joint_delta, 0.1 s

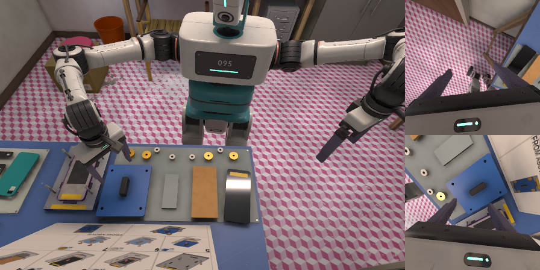R joints 100 56 -91 93 96 -98 -18, 485 -324 99, 0 -1 -100, 82 -57 0, 96. L joints 146 62 -125 102 -63 101 -110, 398 354 216, 0 0 -100, 58 -81 0, 128. Torso joints 390. Base. Camera 797 -23 743, -60 -4 -80, -10 99 3

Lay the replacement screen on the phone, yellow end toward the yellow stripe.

R501438501512515508419500 L501499501498501501499500
